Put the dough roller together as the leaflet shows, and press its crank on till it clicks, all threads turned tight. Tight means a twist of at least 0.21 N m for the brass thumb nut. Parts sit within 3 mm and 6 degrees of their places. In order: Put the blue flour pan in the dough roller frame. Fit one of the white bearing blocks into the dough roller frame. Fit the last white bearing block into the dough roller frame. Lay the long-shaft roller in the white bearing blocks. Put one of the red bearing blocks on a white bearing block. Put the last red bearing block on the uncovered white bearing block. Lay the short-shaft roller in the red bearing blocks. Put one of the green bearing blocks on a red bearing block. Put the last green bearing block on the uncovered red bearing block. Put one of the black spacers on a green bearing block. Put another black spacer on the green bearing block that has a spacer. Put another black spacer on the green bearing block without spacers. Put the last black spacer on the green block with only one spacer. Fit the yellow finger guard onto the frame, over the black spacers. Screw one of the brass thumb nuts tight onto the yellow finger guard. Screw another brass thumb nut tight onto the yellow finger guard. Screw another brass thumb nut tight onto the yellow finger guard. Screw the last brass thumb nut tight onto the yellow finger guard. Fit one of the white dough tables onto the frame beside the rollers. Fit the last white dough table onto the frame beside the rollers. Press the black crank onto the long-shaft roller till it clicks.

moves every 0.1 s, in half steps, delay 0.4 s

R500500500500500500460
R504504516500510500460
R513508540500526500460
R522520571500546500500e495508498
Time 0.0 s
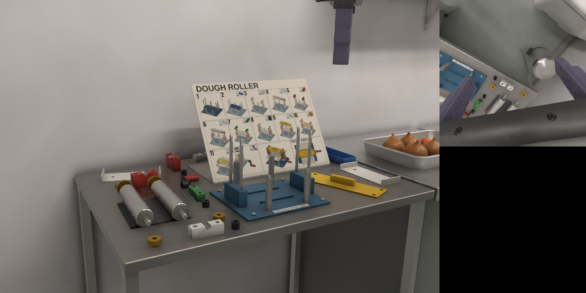C514 R548509412500600500472500404110e625487385

R530534598500564500460e498498501
R537544617500576500472e485504501
R539550624502582499500e463520499
R537554625502582499500e441530501
R537554625502582499500e424530507
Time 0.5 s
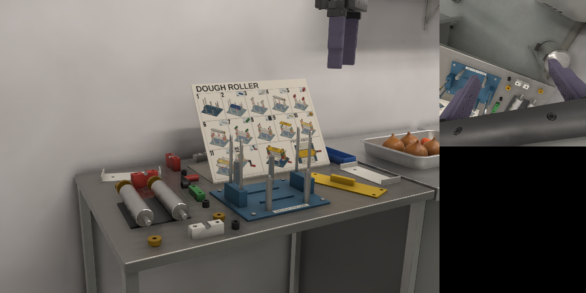C514 R551512423500600500450500413086e624489385

R538554627502582499500e412528515
R540554626502584499500e402524528
R538556627500584500500e392518542
R538556627500582500500e384516556
R538556627502582499500e380514574
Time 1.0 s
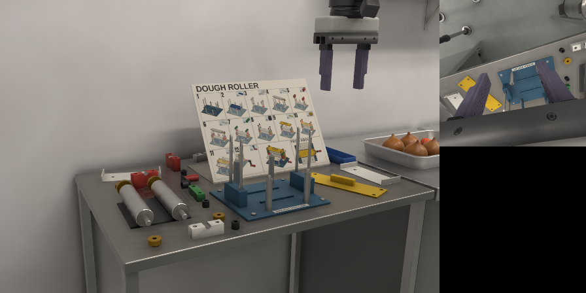C514 R561525455500600499405500469065e613493385

R538556627502582499500e379514589
R538556627502582499500e383514605
R538556627502582499500e389516622
R537556625502582499500e400520635
R537556625502582499500e412524643
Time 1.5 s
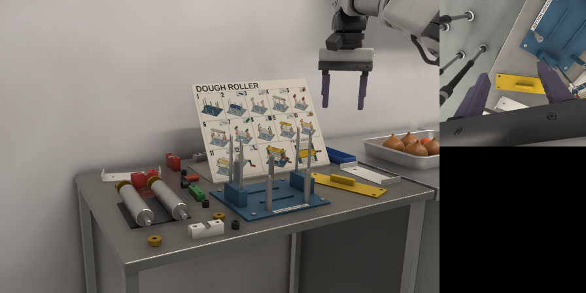C514 R571540487500600499409500543065e585497398

R538558627502582499500e426530653
R538558627503580501500e442534656
R538558627503580501500e459536654
R536558627503582501500e475534652
R536560627500582500500e486540646
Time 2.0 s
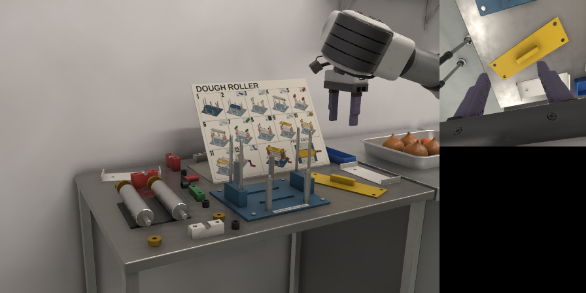C514 R581554520501600499462501593065e557501430

R536560625500580500500e499544641
R537560623503580501500e511544634
R536560621503578501500e521554627
R532556610503570501500
R526550593500560500500
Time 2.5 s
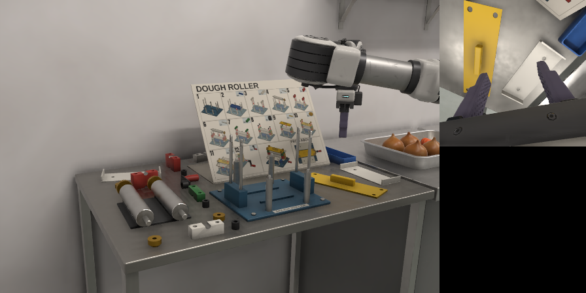C514 R591569552501600499535501594065e547510470

R517538570501546502500
R512530549503532501500
R504518528502516499500
R500508513502506499500
R499502503
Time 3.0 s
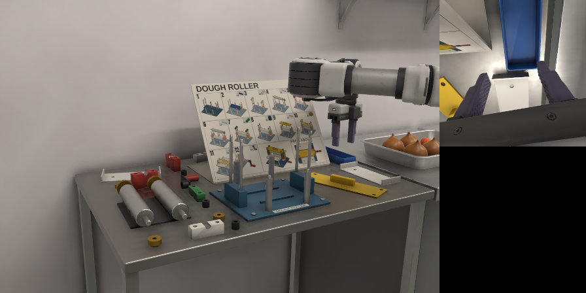C514 R599583580500600499583500555065e553522501

hold
hold
R499516498
R498540494499500503500e500510500
R498552494
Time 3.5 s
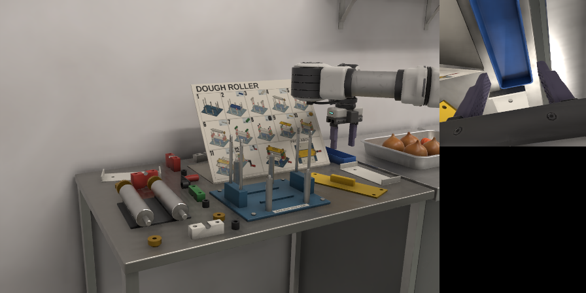C514 R600587585500600500589500546065e555525507

R499548498
R500532500
R500514500
hold
hold
